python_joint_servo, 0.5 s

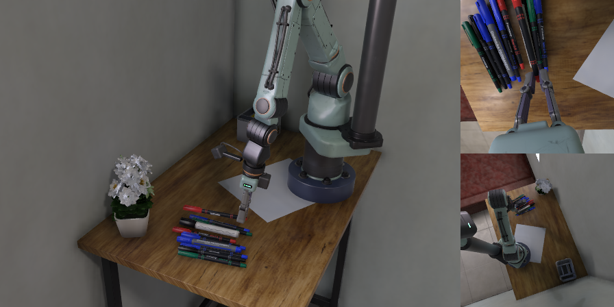R joints -37 35 6 131 12 12 67, 246 168 61, 14 -8 -99, -47 -88 1, 8. Camera 463 1002 661, -19 -86 -47, -98 21 2
arm.servo_j([-0.645, 0.603, 0.107, 2.285, 0.217, 0.204, 1.172])
arm.gripper.move(0.008)

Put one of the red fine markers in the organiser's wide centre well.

arm.servo_j([-0.411, 0.258, -0.029, 2.451, 0.102, 0.555, 0.542])
arm.gripper.move(0.000)
